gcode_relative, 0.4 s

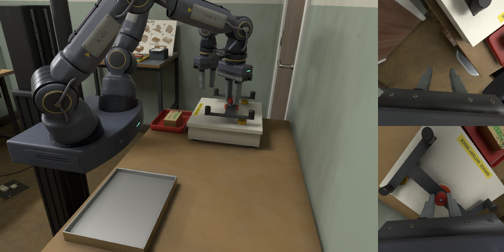R 529 49 963, 0 0 -100, -76 65 0, 25. L 411 259 943, 0 0 -100, -71 -70 0, 38. Base. Camera 572 -795 1254, -20 88 -43, 97 22 1

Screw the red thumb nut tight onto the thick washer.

T1 G91 G1 X0.4 Y-0.5 Z-0.2 A0.0 B0.0 C-2.2 S35.9
